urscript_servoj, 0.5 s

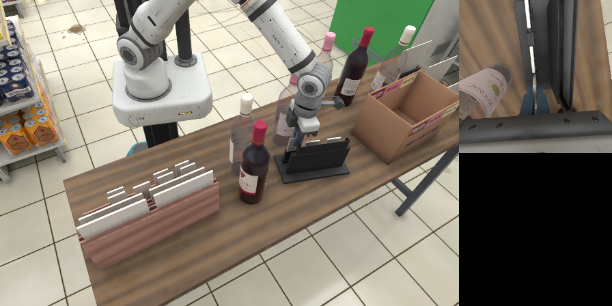R joints -49 35 96 0 49 -39, 428 424 110, 0 -1 -100, 100 -2 0, 4. Torso joints 434. Camera 1011 76 822, -62 15 -77, 21 98 2
servoj([-0.8589, 0.6121, 1.6802, -0.0075, 0.8592, -0.6893])
rq_move(246)
set_torso([0.434])

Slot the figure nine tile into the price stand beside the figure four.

servoj([-0.8590, 0.6328, 1.6879, -0.0075, 0.8301, -0.6890])
rq_move(255)
